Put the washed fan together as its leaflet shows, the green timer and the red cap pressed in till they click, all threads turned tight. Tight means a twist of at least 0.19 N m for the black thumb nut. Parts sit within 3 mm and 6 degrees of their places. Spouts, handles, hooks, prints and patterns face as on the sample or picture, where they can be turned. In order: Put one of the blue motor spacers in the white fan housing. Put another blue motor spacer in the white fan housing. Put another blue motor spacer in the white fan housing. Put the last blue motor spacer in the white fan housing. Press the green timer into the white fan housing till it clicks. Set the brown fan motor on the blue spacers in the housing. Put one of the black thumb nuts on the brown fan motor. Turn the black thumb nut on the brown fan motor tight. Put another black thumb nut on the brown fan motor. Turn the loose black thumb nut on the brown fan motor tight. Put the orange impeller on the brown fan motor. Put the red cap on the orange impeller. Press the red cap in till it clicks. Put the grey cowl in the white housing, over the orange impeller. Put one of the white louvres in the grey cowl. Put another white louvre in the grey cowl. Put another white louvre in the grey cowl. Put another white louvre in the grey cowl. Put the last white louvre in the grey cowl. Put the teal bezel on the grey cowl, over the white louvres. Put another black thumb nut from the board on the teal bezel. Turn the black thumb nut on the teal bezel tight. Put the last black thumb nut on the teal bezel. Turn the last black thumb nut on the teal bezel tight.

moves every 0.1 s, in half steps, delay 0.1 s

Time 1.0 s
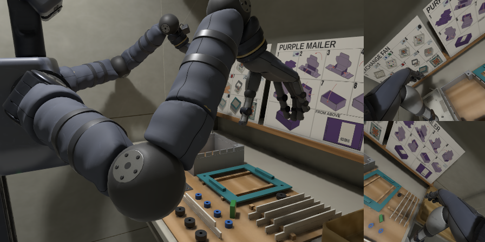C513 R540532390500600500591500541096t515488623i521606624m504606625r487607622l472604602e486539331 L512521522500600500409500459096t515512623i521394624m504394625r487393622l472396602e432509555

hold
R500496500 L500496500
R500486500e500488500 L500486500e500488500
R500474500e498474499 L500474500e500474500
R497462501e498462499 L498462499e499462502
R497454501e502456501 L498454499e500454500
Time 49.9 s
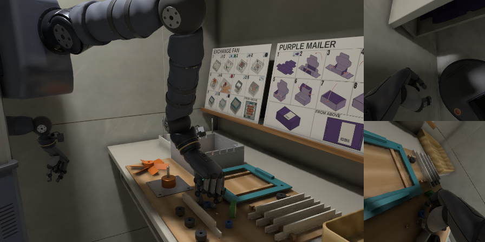C513 R512594418490598486582500442012t515528625i515566625m506543574r490540566l479539559e499479397 L368615509475592468453460422010t515471625i515436625m506456574r490460566l478461560e296546473

hold
Rt501507499i501495500
Rt501508499i501495500
Rt501506498i501496499
R500502500t501509497i501492497m500500498r500500498l500500498
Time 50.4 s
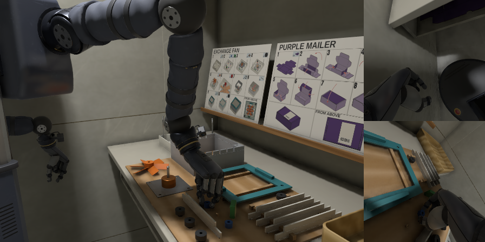C513 R512594418489598486581500442004t514533625i516561626m506543574r490540566l479539559e499479397 L368615509475592468453460422010t515471625i515436625m506456574r490460566l478461560e296546473

Rt502513495i502489495m500500497r500500497l501500497
hold
Ri502489496m500500497r500500497l501501497
Rt501509498i501492498m500500497r500500497
Rt501505499i500495499m500500497l500500498
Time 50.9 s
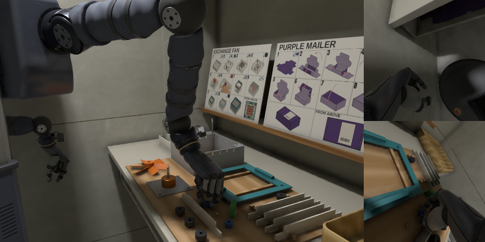C513 R512594418489598486581500442003t515534624i516561625m506543571r490540562l479540556e499479397 L368615509475592468453460422010t515471625i515436625m506456574r490460566l478461560e296546473

Rm500500497r500500497l500500498
Rt501507498i500494498m500500497r499501498l500501498
Rt501506499i500495499l500501499
R500498500i501495499
R500484500l500500501
R500466500
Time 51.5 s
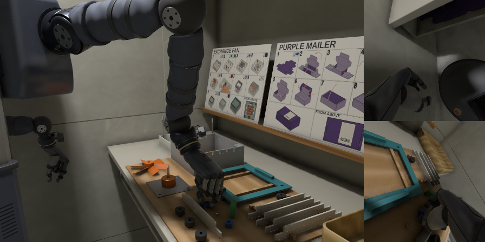C513 R512594418489598486581500442004t514533625i515561625m507544567r490541559l479541553e499479397 L368615509475592468453460422010t515471625i515436625m506456574r490460566l478461560e296546473

R500434500
R498410504500498500500
R495408518500492500500t501507498i500493498
R493424537500486500500i501492498m500501500
R488454568500476500500t501509497i501491497m500501499r500501499l500500499
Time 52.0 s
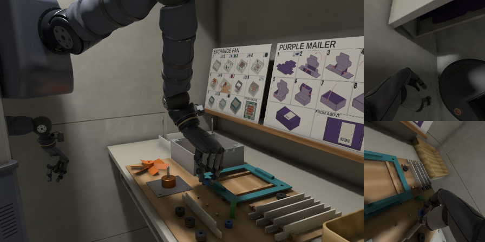C513 R511576420490598485583500444003t514534625i516561626m507544566r490541559l478541554e494464393 L368615509475592468453460422010t515471625i515436625m506456574r490460566l478461560e296546473

R483482597500466500500t502510497i502490497m500501498r500501498l500501498
R479496613500458500500t502511497i502489497m500501497
R478500619500456500500t502510497i502491497r500501498l500501498
R477500622500456500500t501509498i501492498r500501498
R477500622500454500500t501508498i500493498
